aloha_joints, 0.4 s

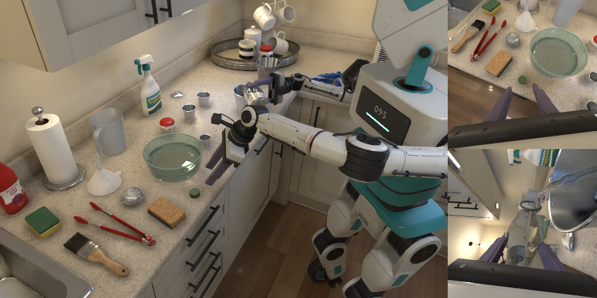R joints -45 25 58 117 -45 49 16, 357 -470 157, 95 31 5, 2 10 -100, 74. L joints 101 -4 -102 63 -95 61 58, 610 -123 107, 45 -23 -87, -26 -96 11, 56. Torso joints 390. Camera 783 640 807, -22 -76 -61, -96 28 -1
[1.760, -0.071, -1.781, 1.106, -1.667, 1.064, 1.019, 0.44, -0.786, 0.430, 1.014, 2.041, -0.788, 0.851, 0.283, 0.58, 0.390]

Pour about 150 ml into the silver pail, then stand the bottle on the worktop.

[1.760, -0.070, -1.781, 1.107, -1.667, 1.064, 1.020, 0.44, -0.791, 0.432, 1.017, 2.045, -0.779, 0.846, 0.301, 0.50, 0.390]
